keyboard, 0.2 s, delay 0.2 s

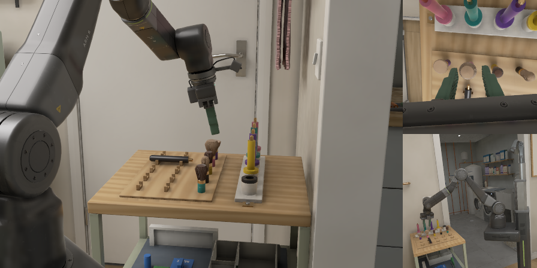R 33 300 1217, 22 97 8, 2 8 -100, 38. Base. Camera 416, 0 25 97, 100 0 0

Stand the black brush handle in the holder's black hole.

> a13 f3 w4 e2 j8
